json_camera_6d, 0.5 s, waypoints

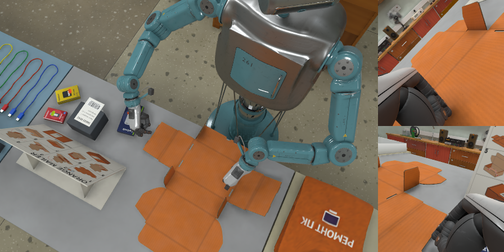R -167 24 1400, 50 49 71, -36 87 -35, 0, tips 21 44 80, 17 47 124, 6 43 74. L 158 220 1332, -3 38 92, 65 -70 31, 0, tips 21 -44 80, 18 -41 122, 6 -44 75. Base. Camera 2170, -1 -38 -92
{"right": {"position": [-0.167, 0.024, 1.400], "rotation": [0.790, 0.081, -0.608, -0.358, 0.866, -0.350], "gripper": 0.000, "thumb": [0.021, 0.044, 0.080], "index": [0.017, 0.047, 0.124], "middle": [0.006, 0.043, 0.074]}, "left": {"position": [0.158, 0.220, 1.332], "rotation": [-0.762, -0.607, 0.226, 0.647, -0.698, 0.307], "gripper": 0.000, "thumb": [0.021, -0.044, 0.080], "index": [0.018, -0.041, 0.122], "middle": [0.006, -0.044, 0.075]}, "base": [0.000, 0.000, 0.000]}

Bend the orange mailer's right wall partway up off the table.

{"right": {"position": [-0.160, 0.035, 1.416], "rotation": [0.870, 0.167, -0.464, -0.357, 0.863, -0.358], "gripper": 0.000, "thumb": [0.021, 0.044, 0.080], "index": [0.018, 0.047, 0.124], "middle": [0.006, 0.043, 0.074]}, "left": {"position": [0.162, 0.221, 1.347], "rotation": [-0.761, -0.606, 0.230, 0.648, -0.705, 0.287], "gripper": 0.000, "thumb": [0.022, -0.045, 0.080], "index": [0.017, -0.049, 0.124], "middle": [0.006, -0.043, 0.074]}, "base": [0.000, 0.000, 0.000]}
